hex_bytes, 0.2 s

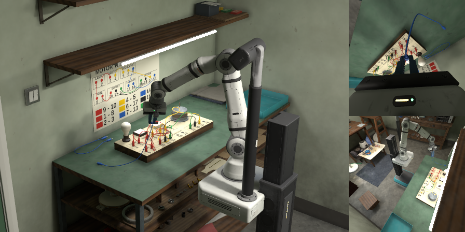R -105 1068 2371, -16 90 40, -98 -9 -18, 12. Base. Camera 1337, 0 40 92, 100 -1 0

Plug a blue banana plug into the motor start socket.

7D053767D834895A0BFF5800800800
